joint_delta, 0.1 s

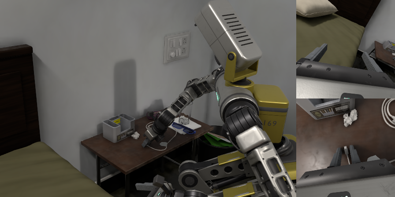R joints 35 55 -73 120 18 -87 -78, 390 -270 16, 43 -31 -85, -57 -82 1, 26. L joints -39 37 42 126 93 -42 143, 379 377 204, 88 -36 -32, -36 -93 6, 110. Torso joints 69. Camera 269 1211 894, 8 -92 -39, -99 -10 4

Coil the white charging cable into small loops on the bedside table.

R499499500499499501500494 L500500500500500500500500
